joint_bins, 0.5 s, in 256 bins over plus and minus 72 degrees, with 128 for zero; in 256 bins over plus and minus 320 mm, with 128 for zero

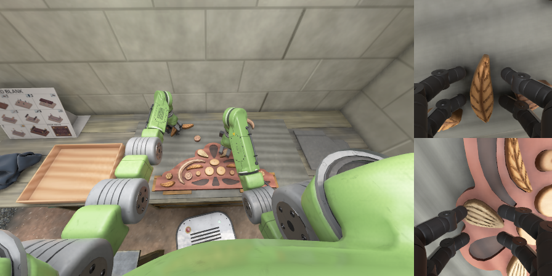R joints 0 -33 80 66 121 147 -19, 433 -197 85, 0 0 -100, -76 65 0, 34, tips 18 -25 147, 18 25 147, -18 25 147, -18 -25 147. L joints -11 49 10 30 145 108 41, 669 80 32, 1 0 -100, 43 90 0, 40, tips 19 28 147, 18 -28 147, -18 -28 146, -18 28 146. Torso joints 719. Base. Camera 104 -16 734, 55 -12 -83, -21 -98 0

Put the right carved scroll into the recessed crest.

128 128 128 128 128 128 128 70 128 128 128 128 128 128 128 128 128 128 128 128 128 128 127 128 128 127 128 20 128 122 128 128 134 128 128 133 128 128 122 128 128 128 128 128
